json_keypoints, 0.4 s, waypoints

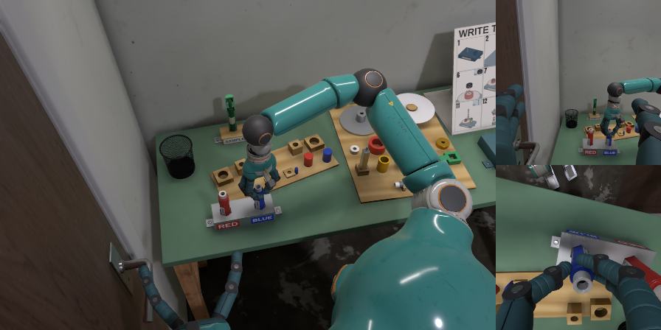R 477 -62 116, -1 2 -100, 41 91 1, 13, tips 0 -16 145, 12 6 143, -12 23 148. L 315 295 428, 77 -63 11, -63 -78 -3, 126, tips 0 75 145, 12 -74 147, -12 -74 147. Base. Camera 11 456 1068, 45 -46 -77, -76 -65 -6
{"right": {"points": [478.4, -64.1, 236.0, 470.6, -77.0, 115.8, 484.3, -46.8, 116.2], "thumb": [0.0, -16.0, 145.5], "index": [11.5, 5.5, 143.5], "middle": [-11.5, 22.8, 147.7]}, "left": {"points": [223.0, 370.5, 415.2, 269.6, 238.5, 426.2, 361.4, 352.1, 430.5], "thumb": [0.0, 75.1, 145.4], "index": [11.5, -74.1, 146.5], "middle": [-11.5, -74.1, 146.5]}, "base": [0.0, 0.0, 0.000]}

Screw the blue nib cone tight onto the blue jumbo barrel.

{"right": {"points": [482.6, -65.2, 235.5, 472.4, -84.3, 115.2, 492.0, -42.3, 115.8], "thumb": [0.0, -24.7, 145.5], "index": [11.5, 18.7, 144.7], "middle": [-11.5, 29.7, 147.1]}, "left": {"points": [224.4, 370.4, 414.9, 271.0, 238.4, 425.9, 362.8, 351.9, 430.1]}, "base": [0.0, -0.1, 0.000]}
